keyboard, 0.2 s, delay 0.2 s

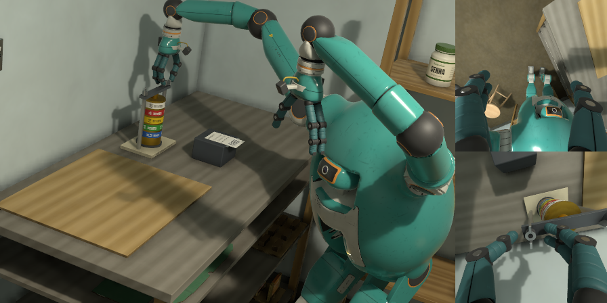R -90 748 2326, 1 100 -1, -55 0 -84, 42, tips 0 -30 146, 12 29 147, -12 29 147. L 243 570 1508, 0 100 0, -54 0 84, 126, tips 0 75 145, 12 -74 147, -12 -74 147. Base. Camera 1774, 6 39 92, 99 -15 0

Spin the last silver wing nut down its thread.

R> a1 f1 s18 q2
